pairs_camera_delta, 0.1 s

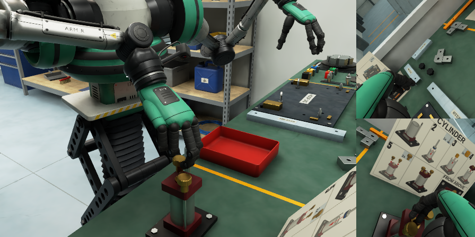R 2 69 559, 3 91 41, 62 31 -72, 31, tips 15 24 124, 24 69 125, 7 70 125, -10 41 66, -21 39 60. L 366 -218 924, 3 92 40, -66 -28 70, 96, tips 15 12 123, 21 -106 124, 4 -106 125, -12 -107 122, -28 -104 102. Base. Camera 435, -2 -92 -40

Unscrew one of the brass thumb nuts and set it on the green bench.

R: position x=+1 y=+0 z=+0 rotation rx=+0.4 ry=+27.2 rz=+12.6 grip=-1 thumb thumb_x=+0 thumb_y=+0 thumb_z=+0 index index_x=+0 index_y=+0 index_z=+0 middle middle_x=+0 middle_y=-1 middle_z=+0 ring ring_x=+0 ring_y=+0 ring_z=-1 little little_x=+0 little_y=+0 little_z=+0 | L: position x=+1 y=+0 z=+0 rotation rx=+0.0 ry=+0.0 rz=+0.1 | base forward=+0 left=+0 turn_left=+0.0
